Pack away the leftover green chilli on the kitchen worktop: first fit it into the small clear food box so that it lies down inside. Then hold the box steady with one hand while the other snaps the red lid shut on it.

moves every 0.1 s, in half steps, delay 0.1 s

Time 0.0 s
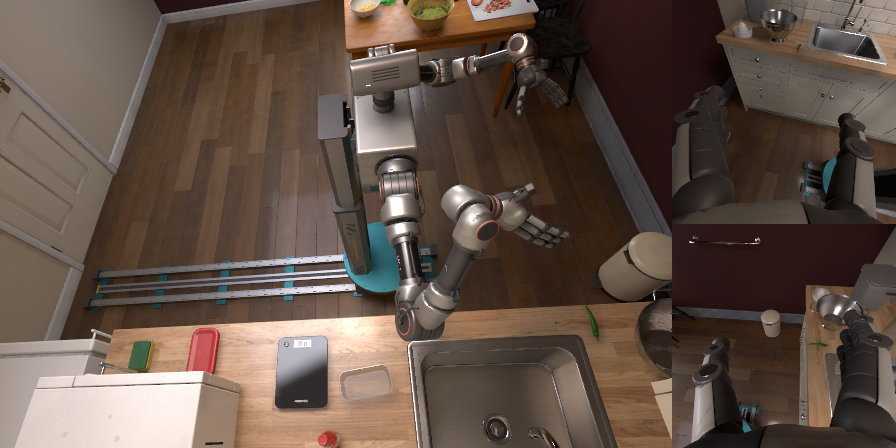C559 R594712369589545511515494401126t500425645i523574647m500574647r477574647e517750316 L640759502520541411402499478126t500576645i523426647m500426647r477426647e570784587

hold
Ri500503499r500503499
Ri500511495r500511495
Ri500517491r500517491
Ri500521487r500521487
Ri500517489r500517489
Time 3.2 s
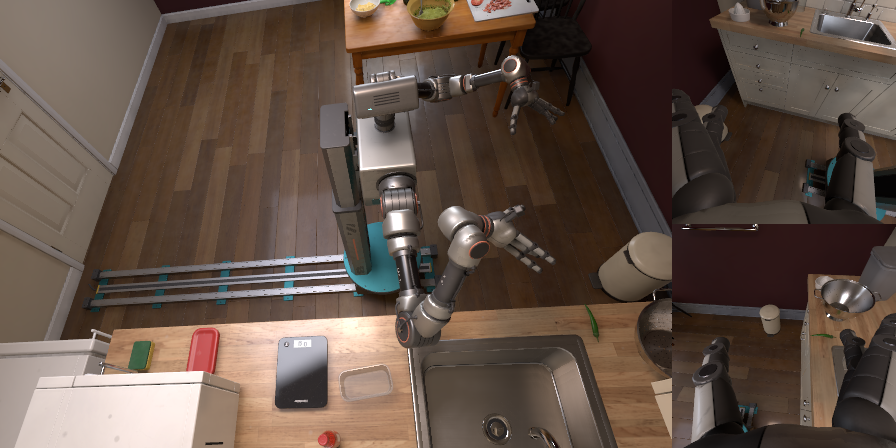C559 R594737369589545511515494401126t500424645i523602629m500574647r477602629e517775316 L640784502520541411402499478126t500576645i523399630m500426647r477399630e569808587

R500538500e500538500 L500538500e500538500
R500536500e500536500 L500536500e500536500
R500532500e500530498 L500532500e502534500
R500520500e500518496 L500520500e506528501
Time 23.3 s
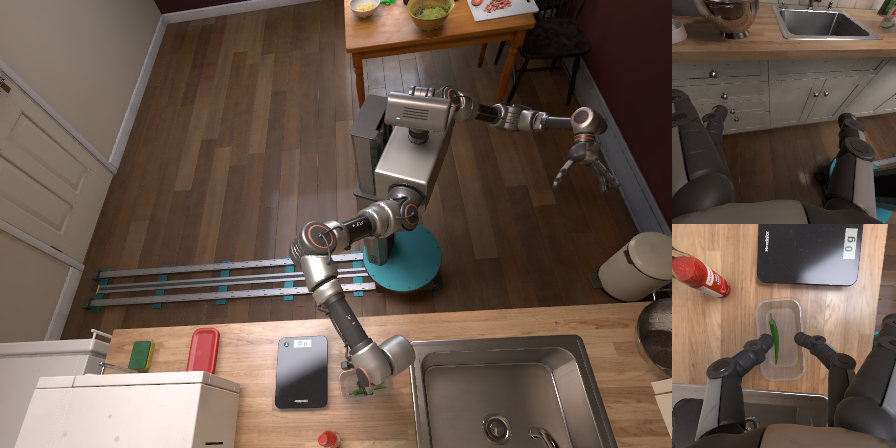C559 R468785290456589494488500599024t500478645i523602629m500520647r477602629e447714359 L665793434479541411403499523126t500576645i523399630m500426647r477399630e639817542

B492497458
B491495450
B490494442
B488493436
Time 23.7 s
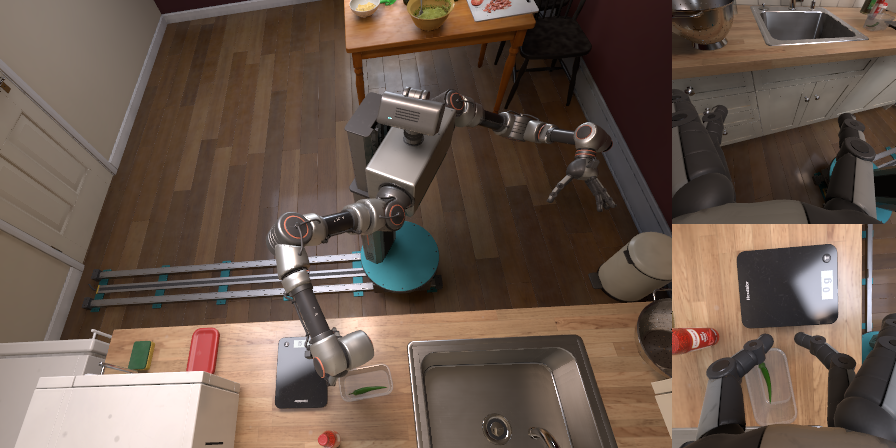C559 R436785299455589501503500600024t500478645i523602629m500520647r477602629e426714371 L653793413466541416407499537126t500576645i523399630m500426647r477399630e643817523

B488491431
B487490427
B487490423
B487488421
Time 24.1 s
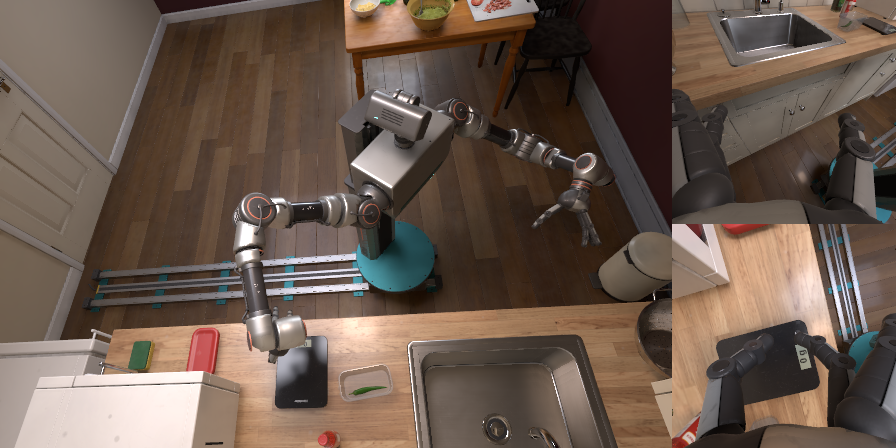C559 R398786317457590510522500597024t500478645i523602629m500520647r477602629e399714393 L632793387450541424416499554126t500576645i523399630m500426647r477399630e644817493

B488487420
B489486420
B490486422
B491486424
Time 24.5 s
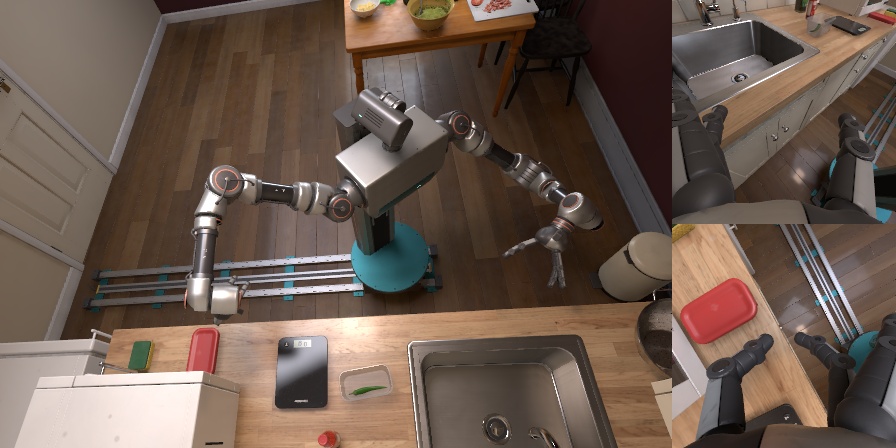C559 R355786349460590520546500589024t500478645i523602629m500520647r477602629e375714422 L600793359433541438432499573126t500576645i523399630m500426647r477399630e637817459

B492486427
B494487432
B495488437
B496489444
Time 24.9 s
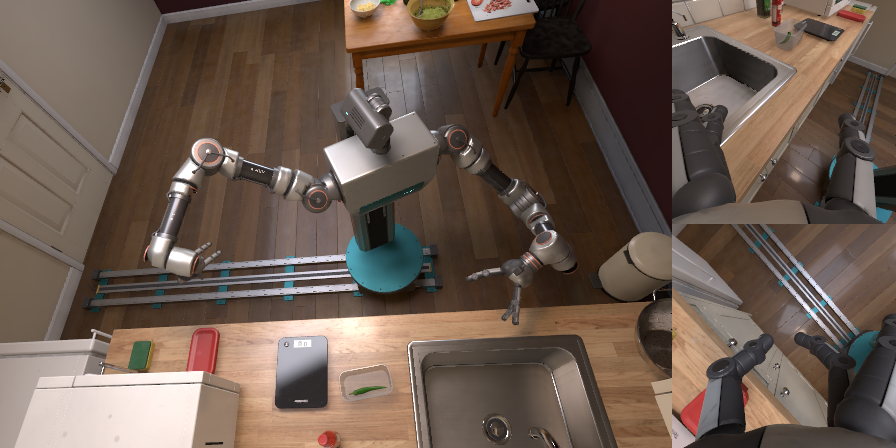C559 R322786387466590529566500575024t500478645i523602629m500520647r477602629e360714449 L562793339420541456451499587126t500576645i523399630m500426647r477399630e624817430

R502498500 B497490451
B498492459
B499494467
B499495476
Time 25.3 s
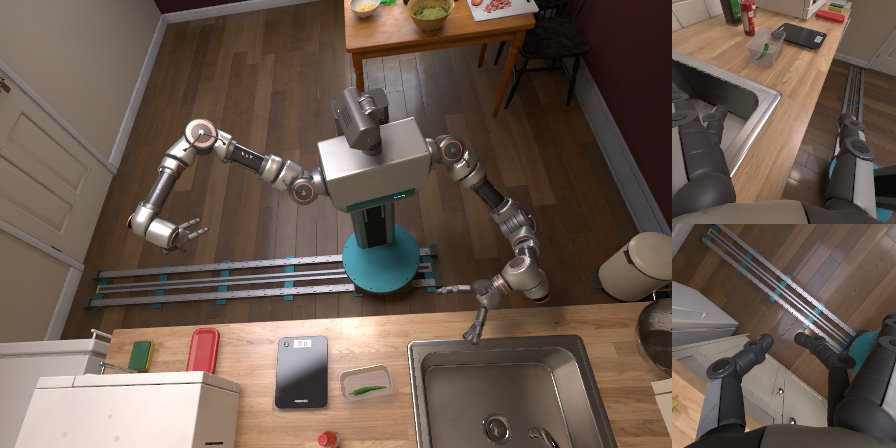C559 R310786408470590533574500567024t500478645i523602629m500520647r477602629e354714466 L542792331416541466462499593126t500576645i523399630m500426647r477399630e614817413

B500497486
hold
hold
hold
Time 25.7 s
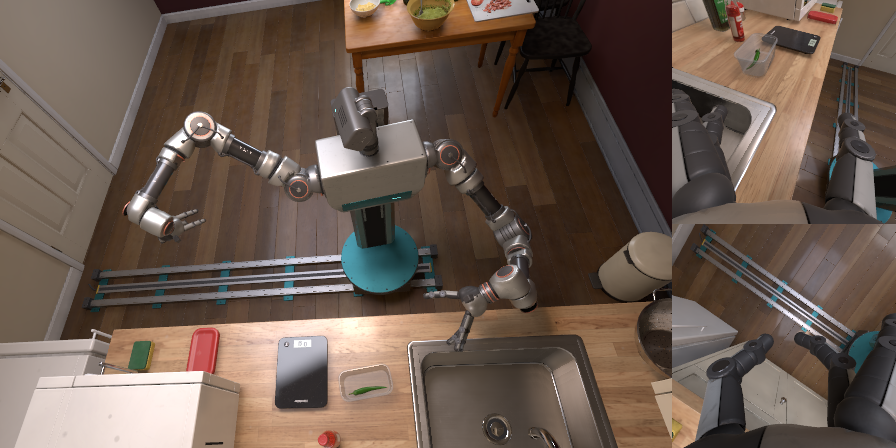C559 R307785414471590534577500564024t500478645i523602629m500520647r477602629e353714469 L536793329414541469465499594126t500576645i523399630m500426647r477399630e611817410

hold
hold
hold
hold
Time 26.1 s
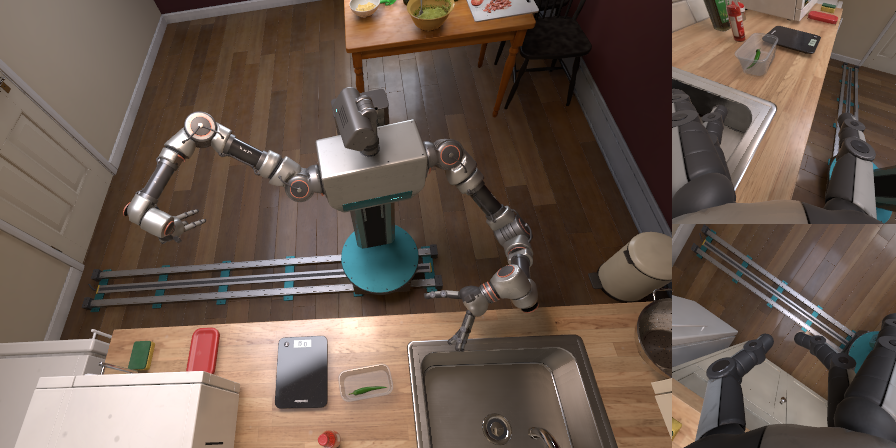C559 R307785414471590534577500564024t500478645i523602629m500520647r477602629e353714469 L536793329414541469465499594126t500576645i523399630m500426647r477399630e612817410

hold
R503500492500492500500t500497500m500503500
R507502483500482500500t500491500m500509500
R508502475500472500500t500486500m500514500
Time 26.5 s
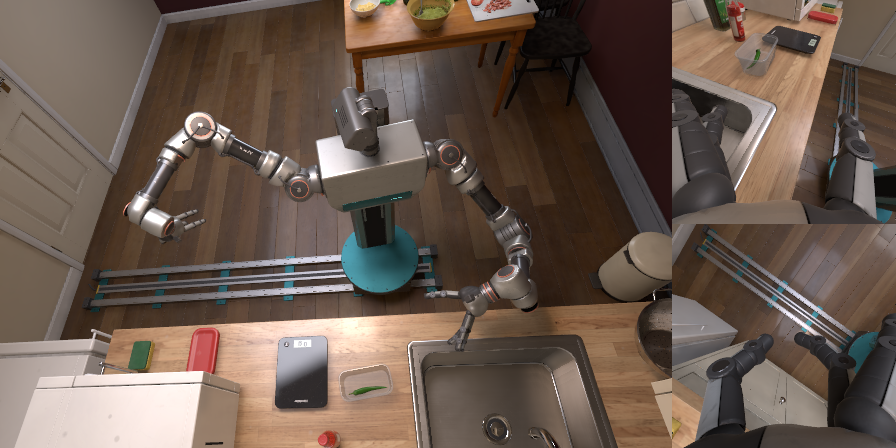C559 R307785413470589533574500568026t500477645i523602629m500521647r477602629e353714469 L536793329414541469465499594126t500576645i523399630m500426647r477399630e611817410

R509502469500466500500t500483500m500517500
R511502467500464502500t500481500m500518500
R513502465498462502500t500480500m500519500
R511502465498462500500t500479500m500519500
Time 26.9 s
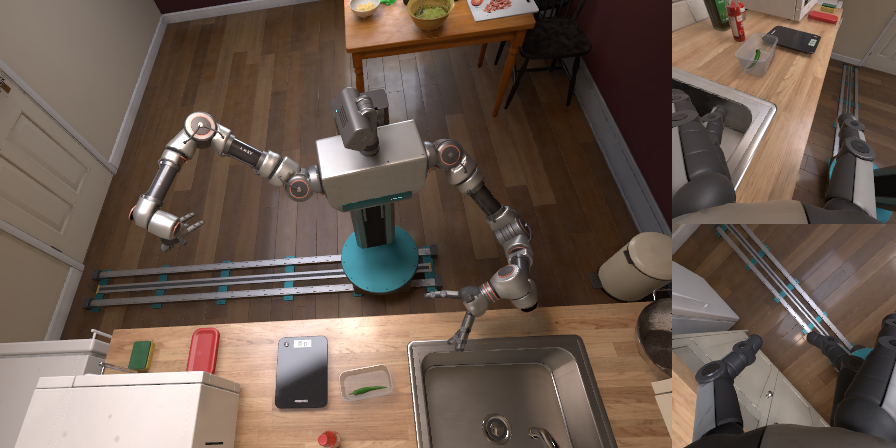C559 R309786406461589524554501584063t500460645i523602629m500540647r477602629e353715470 L536793329414541469465499594126t500576645i523399630m500426647r477399630e611817410

R511502467500464500500t500479499m500519499
R509502467500464500500t500482500m500518500
R511502467500462500500t500486499
R511502467498462502500t500490500m500507500
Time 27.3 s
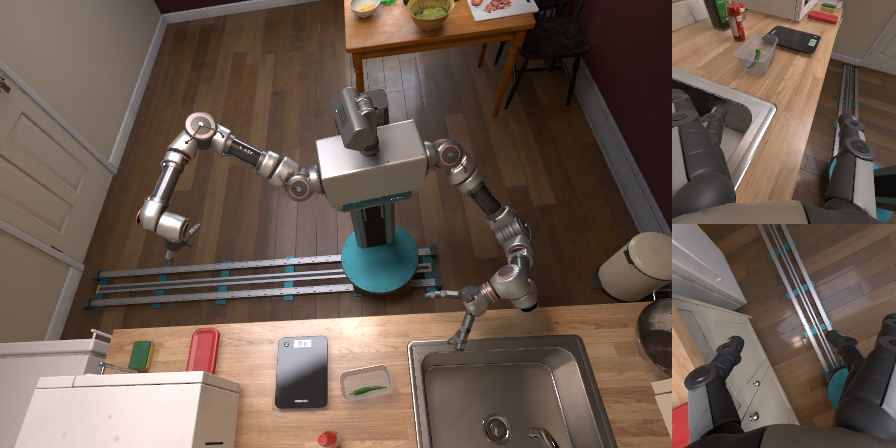C559 R312786398456589512528501596108t500437646i523602629m500563647r477602629e352717471 L536793329414541469465499594126t500576645i523399630m500426647r477399630e611817410

R511502467498464502500
R509502467500464500500t500498500
R509502467500462500500
R509502467498462500500
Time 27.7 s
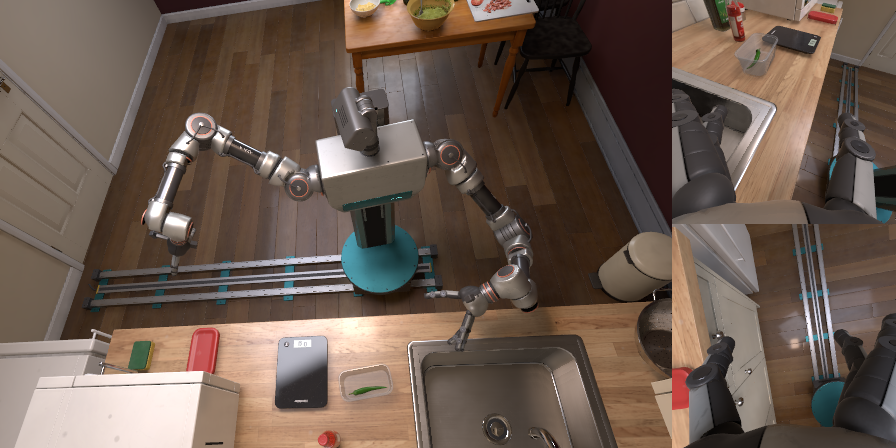C559 R314787390454589499500501600118t500431645i523602629m500567647r477602629e350720472 L536793329414541469465499594126t500576645i523399630m500426647r477399630e611817410

R509502467498464500500
R511502467500464500500
R511502467500464500500
R509502467498464500500
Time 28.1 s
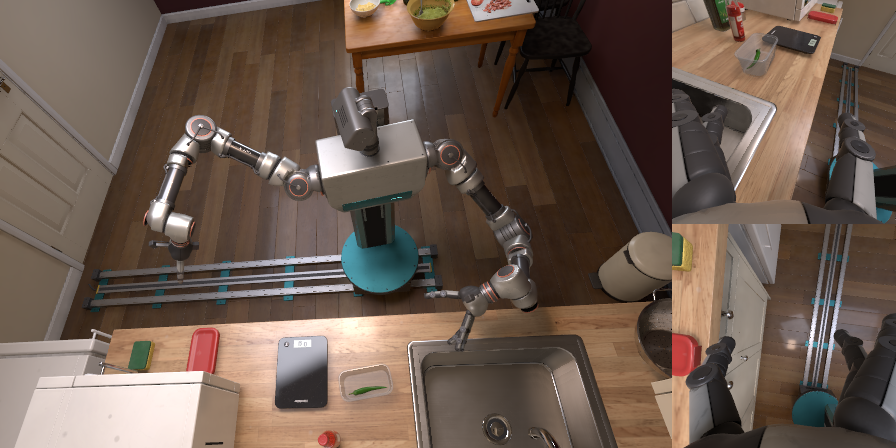C559 R316787383456589486472501596118t500431645i523602629m500567647r477602629e348724473 L536793329414541469465499594126t500576645i523399630m500426647r477399630e611817410

R509502467498462502500
R509502467498462502500
R509502467500464500500e484530499
R509504467500464500500
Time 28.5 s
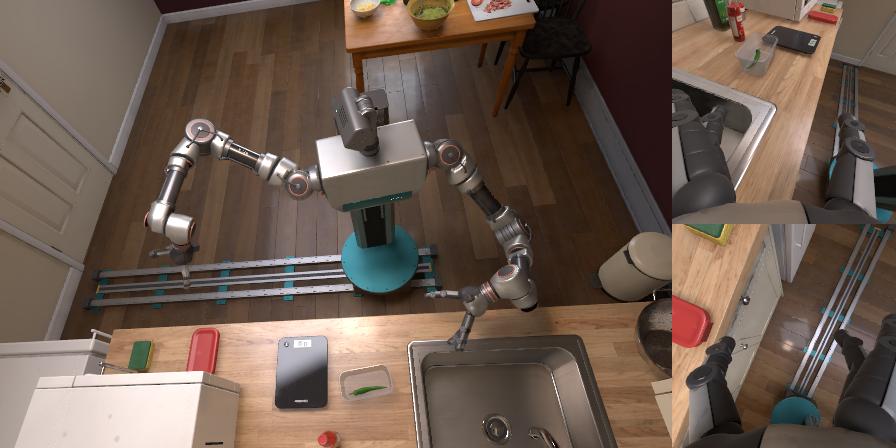C559 R319788375461588473446501584118t500431645i523602629m500567647r477602629e346729473 L536793329414541469465499594126t500576645i523399630m500426647r477399630e611817410

R507504467498464500500
R509502465498464500500
R509500463500462502500
R514504449500462502500
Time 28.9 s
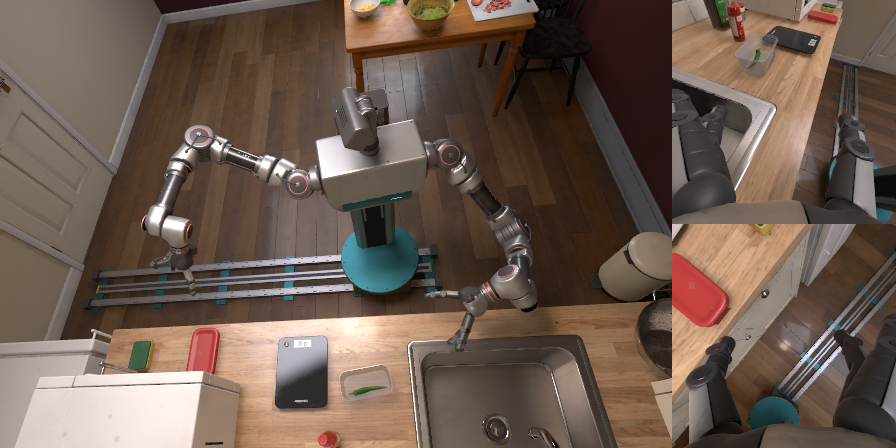C559 R321788367470588463424501566118t500431645i523602629m500567647r477602629e342735471 L536793329414541469465499594126t500576645i523399630m500426647r477399630e611817410

R520506430500464500500
R522506412500464500500
R526506401498464500500
R527506397498464500500
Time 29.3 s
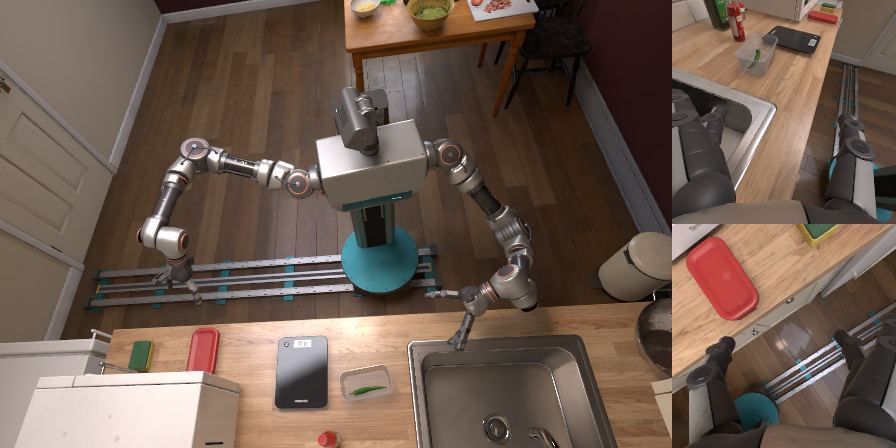C559 R326789348483588456408501538118t500431645i523602629m500567647r477602629e337742456 L536793329414541469465499594126t500576645i523399630m500426647r477399630e611817410

R529506397498464502500e480558405
R529506397498464502500e485570401
R527506399498466500500
R524506410498470500500
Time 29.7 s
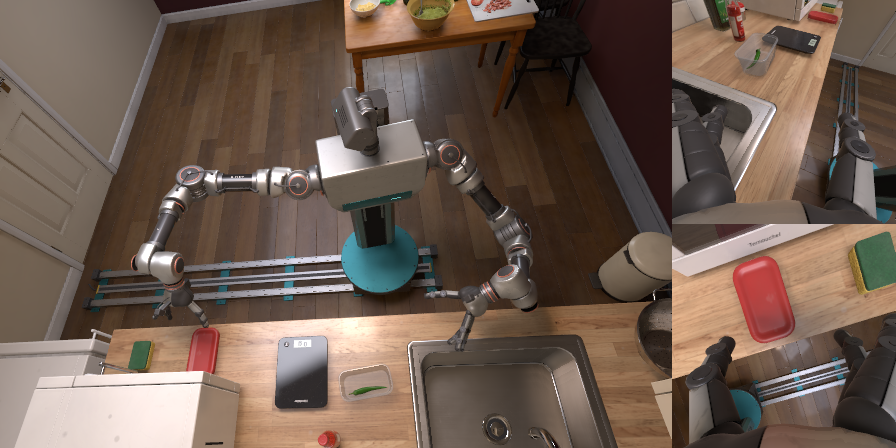C559 R332790328493588453401501515118t500431645i523602629m500567647r477602629e334757434 L536793329414541469465499594126t500576645i523399630m500426647r477399630e611817410

R520506428498476502500
R512502457498484502500
R506500481
R502498496
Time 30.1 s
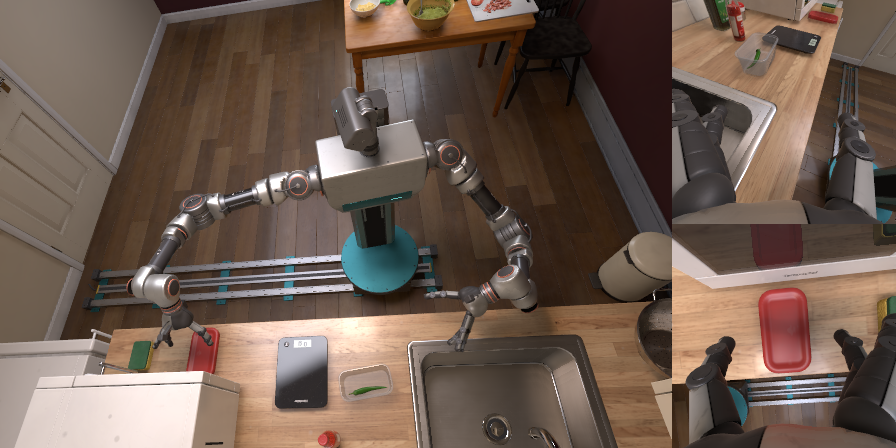C559 R336792314501588452400500499118t500431645i523602629m500567647r477602629e336766422 L536793329414541469465499594126t500576645i523399630m500426647r477399630e611817410

R500498498500500500500
hold
hold
hold
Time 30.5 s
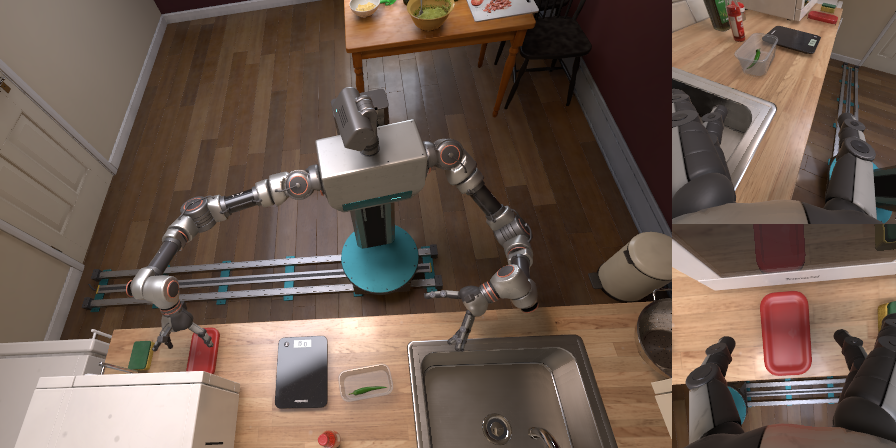C559 R336791314501588452400500498118t500431645i523602629m500567647r477602629e336767421 L536793329414541469465499594126t500576645i523399630m500426647r477399630e611817410

hold
R500520498 Lt500495500i500499499m500506500r500499499
R500544496 Lt500489500m500511500
R497566494 Lt500488500m500512500
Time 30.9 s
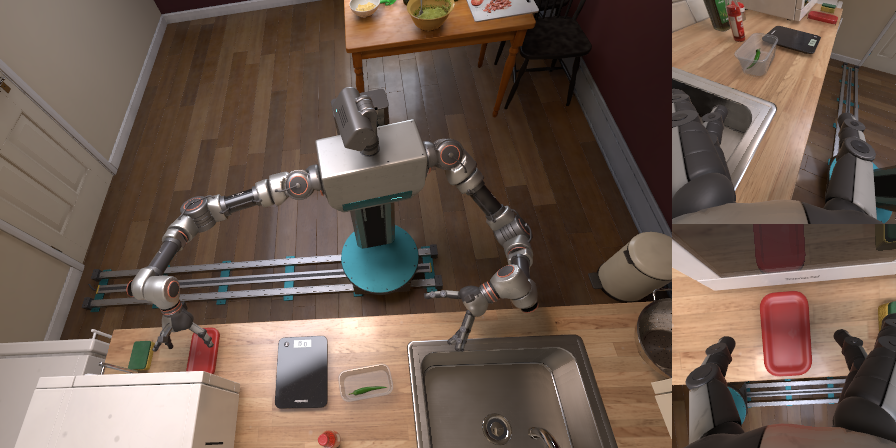C559 R336794314501588452400500498118t500431645i523602629m500567647r477602629e336766422 L536793329414541469465499594126t500573645i523399630m500429647r477399630e611817410

R497578494 Lt500490500m500511500
R500574496 Lt500492500m500504500
R500560498 Lt500494500m500504500
R500542500 Lm500500499
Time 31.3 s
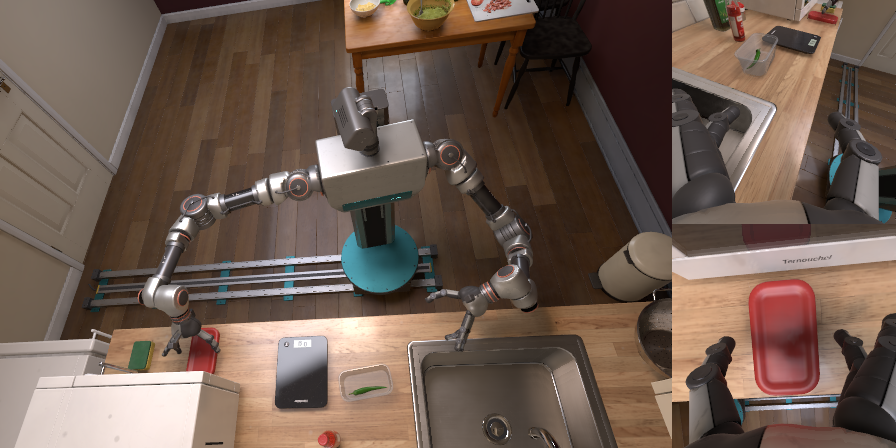C559 R336811313501588452400500499118t500431645i523602629m500567647r477602629e335766423 L536793329414541469465499594102t500560646i523399631m500441647r477399631e611817410

R500528500 Lt500497501i500499499m500515501r500499499
R500518500 Lt500503499i500498498m500501500r500498498
R500510500 Lt500498499m500501500
R500504500 Lt500491500i500499499m500513500r500499499
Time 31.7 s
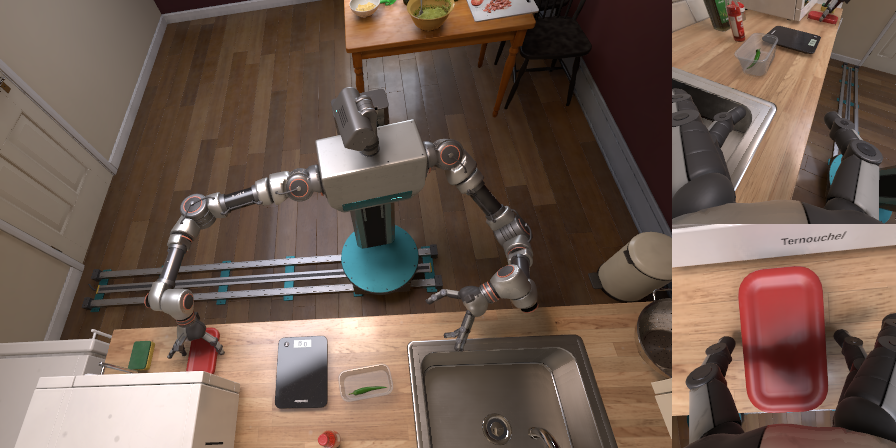C559 R336816313501588452400500498118t500431645i523602629m500567647r477602629e335766424 L536793329414541469465499594094t500559646i523400631m500447647r477400631e611817410

Lt500479500i500502502m500532497r500502502
Lt500499500i500498498m500500499r500498498
Lt500505499i500496496m500486499r500496496
Li500496496m500479500r500496496
